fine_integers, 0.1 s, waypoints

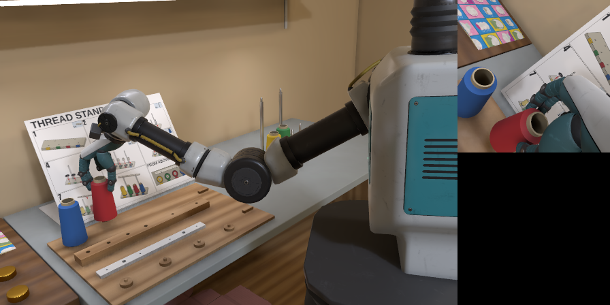R 690 -180 121, 0 0 -100, 100 -9 0, 39, tips 15 19 124, 24 73 125, 6 73 125, -10 41 57, -21 40 52. Base. Camera 111 609 523, 28 -90 -34, -96 -28 -5
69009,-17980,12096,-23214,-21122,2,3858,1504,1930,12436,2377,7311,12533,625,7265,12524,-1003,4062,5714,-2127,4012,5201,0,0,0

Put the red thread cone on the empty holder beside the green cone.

65967,-26153,14913,-25351,-18498,-29,2385,1589,3611,12071,2264,6339,12353,611,6299,12249,-995,4156,5627,-2082,4017,5201,-29,-60,10
